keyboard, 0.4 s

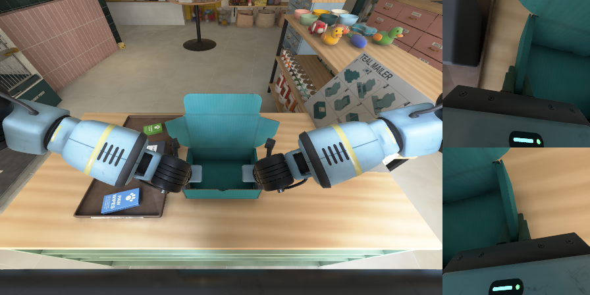R 118 506 296, 0 88 48, 100 0 0, 9. L -112 504 297, -1 87 50, 100 1 -1, 9. Base. Head 0 50. Camera 539, 0 77 64, 100 0 0

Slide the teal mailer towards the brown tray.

R> x1 L> x1 B 12 28 0.3
